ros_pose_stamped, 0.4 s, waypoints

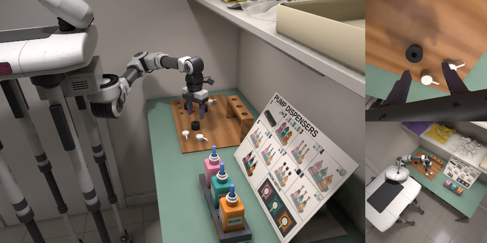R 604 23 103, 0 -1 -100, 59 -81 0, 57. Base. Camera 406 -1012 703, 11 85 -52, 98 -17 -6
pose: {position: {x: 0.6043, y: 0.0230, z: 0.1032}, orientation: {x: 0.950, y: 0.311, z: -0.001, w: 0.003}}
gripper: {position: 0.0568}
base: {forward: 0.0000, left: 0.0000, turn_left: 0.000}

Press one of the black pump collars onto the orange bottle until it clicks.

pose: {position: {x: 0.6054, y: 0.0545, z: 0.0702}, orientation: {x: 0.950, y: 0.311, z: -0.001, w: 0.001}}
base: {forward: -0.0001, left: -0.0001, turn_left: 0.000}
